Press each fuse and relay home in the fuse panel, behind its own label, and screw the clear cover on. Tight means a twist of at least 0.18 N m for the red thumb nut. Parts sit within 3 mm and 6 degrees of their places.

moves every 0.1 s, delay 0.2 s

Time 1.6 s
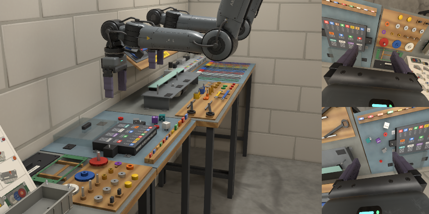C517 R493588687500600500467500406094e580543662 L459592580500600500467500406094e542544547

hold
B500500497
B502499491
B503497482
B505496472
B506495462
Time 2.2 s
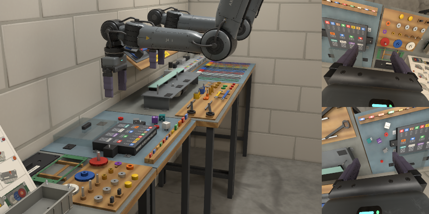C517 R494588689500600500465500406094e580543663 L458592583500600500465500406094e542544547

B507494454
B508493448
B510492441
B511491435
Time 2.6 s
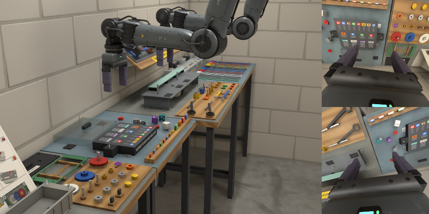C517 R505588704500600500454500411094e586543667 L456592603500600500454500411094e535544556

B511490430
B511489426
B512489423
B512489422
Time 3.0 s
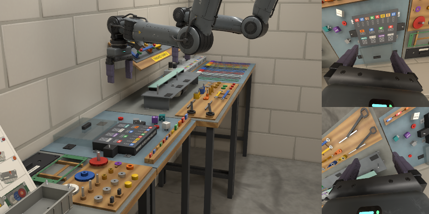C517 R527588725500600500436500423094e598543672 L458592637500600500436500423094e526544574

B512489421
B512489421
B512489423
B512489426
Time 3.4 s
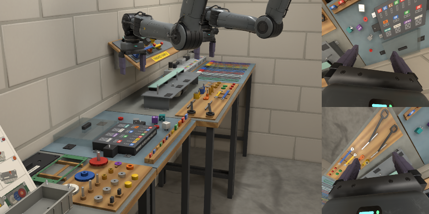C517 R558588744500600500420500440094e614543675 L469592675500600500420500441094e520544597

B511490430
B510491435
B509492441
B509493447
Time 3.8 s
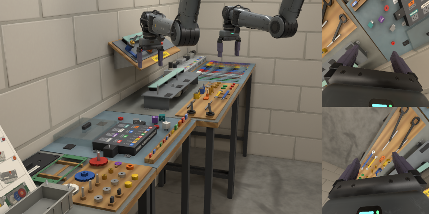C517 R589588755500600500408500460094e629543675 L488592707500600500408500460094e520544620

B508494455
B506495463
B504496471
B503497480
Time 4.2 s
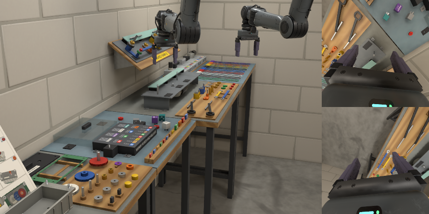C517 R612588758500600500403500475094e640543672 L505592726500600500403500475094e523544637

B502498490
hold
hold
hold
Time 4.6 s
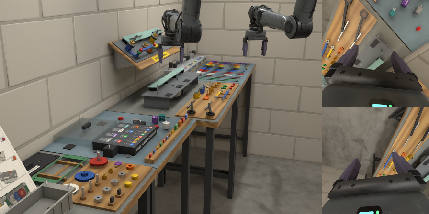C517 R620588758500600500402500480094e644543671 L511592732500600500402500480094e526544643

hold
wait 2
L498500501501500501500
L496499503502501503500
L493498504503501506500
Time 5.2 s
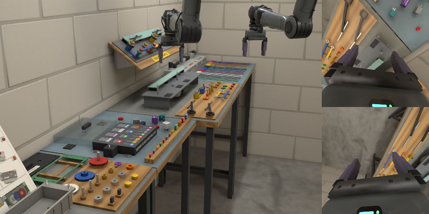C517 R620588758500600500402500480094e644543671 L511592732500600500402500480094e526544643

L492498506504502508500
L490499506506502509500
L490499507507503510500
L491500506508505512500
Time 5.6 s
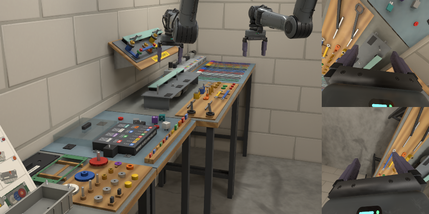C517 R620588758500600500402500480094e644543671 L508592734492600504402493481094e521544641

L493501505509506512500
L496504501509507511500
L499507497509509511500
L502512491509511510500
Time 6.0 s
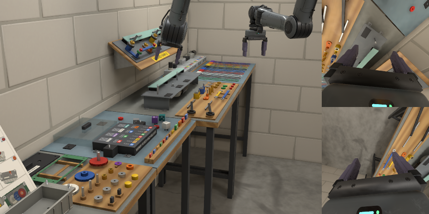C517 R620588758500600500402500480094e644543671 L504592736475595517404478486094e509543637

L504517483508512508500e461486480
L507522474506513506500e460483480
L507527464504513504500e461479479
L507532453502514501500e462476478
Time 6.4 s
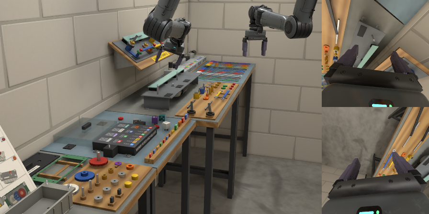C517 R620588758500600500402500480094e644543671 L505597732465587534407464497094e493538629

L504534441500514499500e463473477
L501534429497512497500e464470478
L498533419494510496500e466467479
L493529412492509495500e469464481
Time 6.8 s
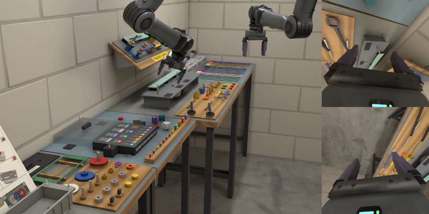C517 R620588758500600500402500480094e644543671 L507610712471585544409461515094e475527620

L490523406490507493500e471462482
L486515402489504493500e474461483
L484508402488502493500e478461485
L483501406487500493500e481462487
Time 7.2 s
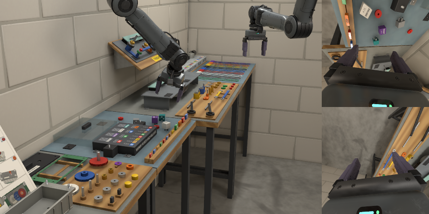C517 R620588758500600500402500480094e644543671 L505623673483591538410471531094e462512611

L483494411487498494500e484464489
L485489418488497495500e487466491
L486486427489497495500e490469493
L489484438490496496500e493474494
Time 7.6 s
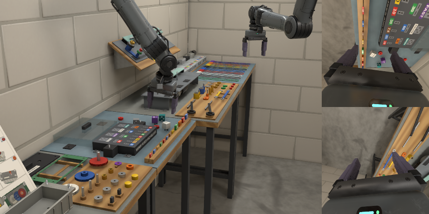C517 R620588758500600500402500480094e644543671 L497623631493598520408486535094e453495605

L491484449492496497500e494477496
L493486460493497498500
L495490472495497499500
L497494483497498499500
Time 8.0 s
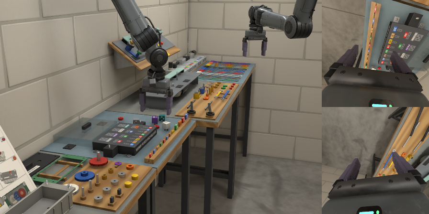C517 R620588758500600500402500480094e644543671 L492616602499600505405497531094e449483602

L499497493
hold
hold
hold
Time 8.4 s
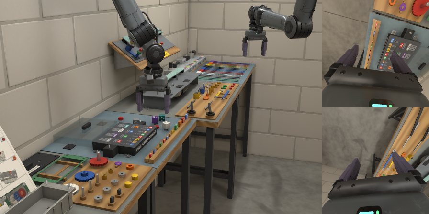C517 R620588758500600500402500480094e644543671 L491613594500600500404500529094e449479602

R500503500e500503500 L500503500e500504501
R500510500e500510500 L500510500e500510501
R500517500e500517500 L500517500e500517500
R500522500e500520500 L500522500e500522500
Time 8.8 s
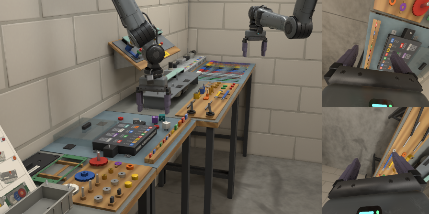C517 R620590758500600500402500480094e644543671 L491614594500600500404500529094e449480602

R500525500e500521499 L500525500e501525500
R500524500e500521499 L500524500e501524500
R500521499e500521500 L501521500e500521500
R500520500e500520500 L500520501e500520500
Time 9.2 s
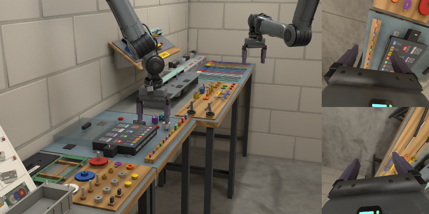C517 R620600758500600500402500480094e644552671 L491625594500600500404500529094e449489602

R500520500e500520500 L500520500e500520500
R500520500e500520500 L500520500e500520500
R500520500e500520500 L500520500e500520500
R500517500e500520500 L500517500e500517500
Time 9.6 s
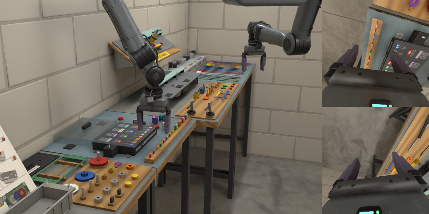C517 R620609758500600500402500480094e644561671 L491634594500600500404500529094e449498602

R500511500e500519501 L500511500e499512499
hold
L499501500
R500500501
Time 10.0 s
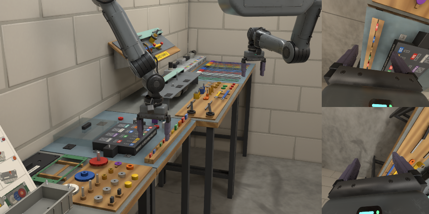C517 R620616757500600500402500480094e644570671 L491640594500600500404500529094e449506602

hold
hold
L498505483500501500460
L496509466500502500460
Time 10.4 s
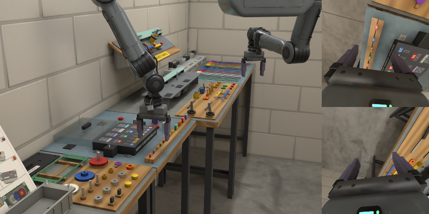C517 R620615758500600500402500480094e644570671 L491640594500600500404500529094e449506602

L496510463500502500460
L496509470500503500500
L497509484500503500460
L499508494500502500460
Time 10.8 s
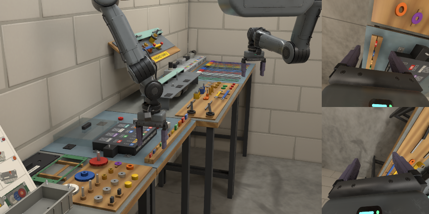C517 R620615758500600500402500480094e644570671 L489644581500600500405500531076e450510600

L500505500500501500463
hold
L500500500
hold
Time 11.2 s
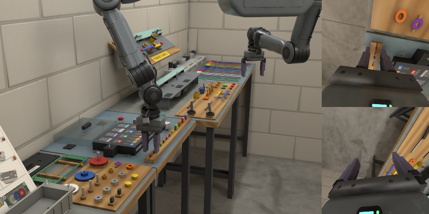C517 R620615758500600500402500480094e644570671 L488646579500600500406500534024e451513599

hold
L500505501
L499510501
L500511501
L500509500
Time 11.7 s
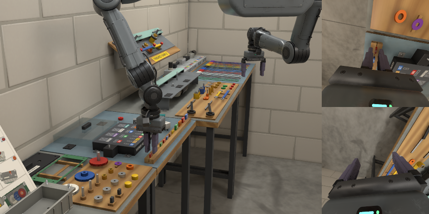C517 R620615758500600500402500480094e644570671 L488647579500600500406500534018e451514599

L499506500
hold
L500500500500499500500
L500499500500499500483
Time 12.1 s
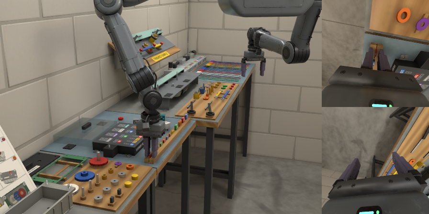C517 R620615758500600500402500480094e644570671 L488651579500600500406500534018e452517599

hold
L500500500
hold
hold
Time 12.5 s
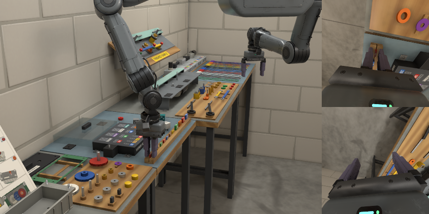C517 R620615758500600500402500480094e644570671 L488651579500600500406500533012e452517599

hold
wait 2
L500487500
L499474502500499500500
L494477512500490500500
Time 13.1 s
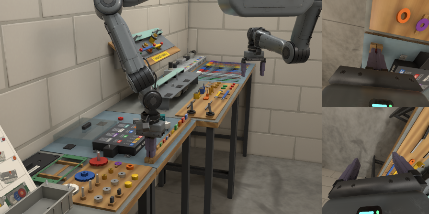C517 R620615758500600500402500480094e644570671 L488650579500600500406500533004e452517599

L490487525500479500500
L486493537500469500500
R500500500 L483495544500462500500
L481498547500459500500
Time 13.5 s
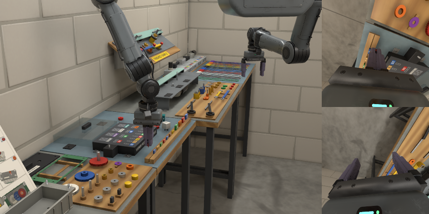C517 R620615758500600500402500480094e644570671 L485642587500600500401500511004e449507600

L481500548500458500500
L483500546500458500500
L483500542500459500500
L486500533500461500500
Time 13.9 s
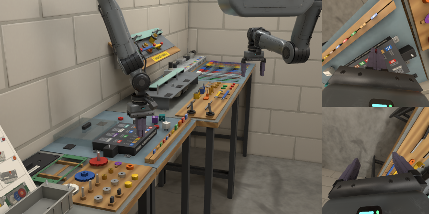C517 R620615758500600500402500480094e644570671 L477641607500600500413500451004e447501603

L490501523500463500500
L496506512500470500500
L499510504500479500500
L500507500500489500500
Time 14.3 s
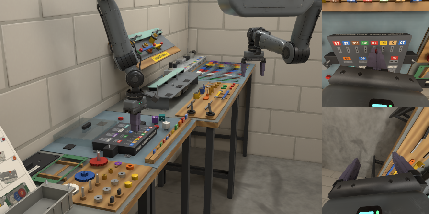C517 R620615758500600500402500480094e644570671 L472641620500600500454500411004e447500605

hold
L500500500
L500500500500500500500
hold
